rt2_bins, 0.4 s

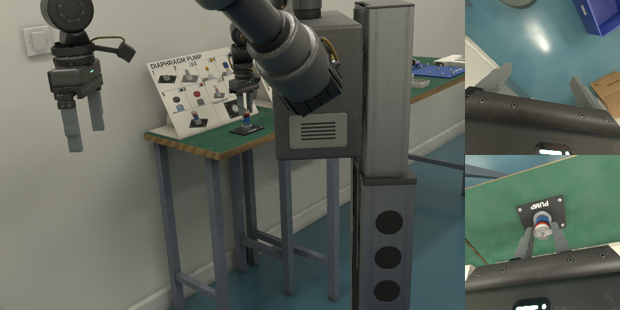R 234 -667 77, 0 0 -100, 66 75 0, 33. L 454 358 315, 0 0 -100, 0 100 0, 110. Base. Camera 134 1214 563, 8 -94 -33, -100 -6 -7

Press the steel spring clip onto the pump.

0 128 128 126 128 128 128 140 128 128 128 128 128 128 0 128 128 128
